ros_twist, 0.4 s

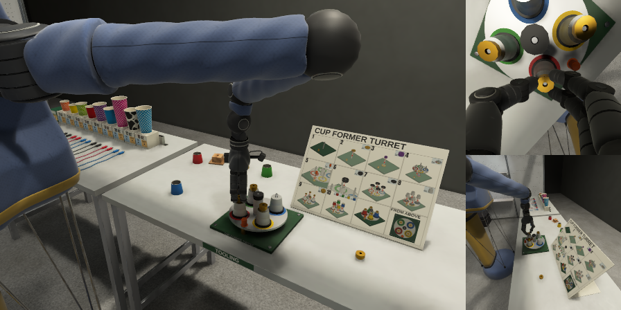R 575 -392 122, 0 0 -100, -87 -49 0, 15, tips 0 -19 176, 15 17 177, -15 18 178. Base. Camera -248 -944 710, 75 53 -40, 57 -82 -2

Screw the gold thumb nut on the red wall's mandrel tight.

twist: {linear: {x: 0.002, y: -0.007, z: 0.000}, angular: {x: 0.00, y: -0.01, z: -1.82}}
gripper: {position: 0.000}
thumb: {thumb_x: 0.000, thumb_y: 0.000, thumb_z: 0.000}
index: {index_x: 0.000, index_y: 0.000, index_z: 0.000}
middle: {middle_x: 0.000, middle_y: 0.000, middle_z: 0.000}
cmd_vel: {linear: {x: 0.000, y: 0.000}, angular: {z: 0.000}}
